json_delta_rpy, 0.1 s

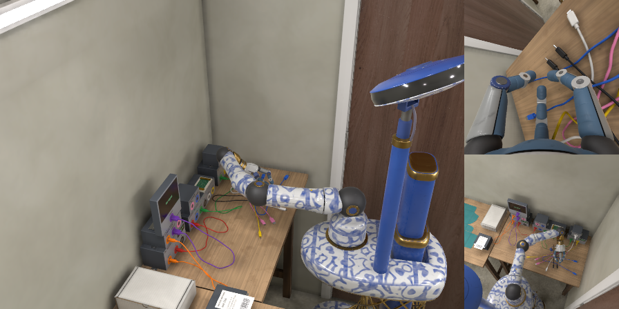R 410 -282 901, -72 -17 -67, 65 16 -74, 22, tips 0 -19 147, 17 10 146, -17 10 146. Base. Camera 140 1453 2189, 20 -82 -54, -98 -21 -4

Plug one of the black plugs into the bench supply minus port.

{}
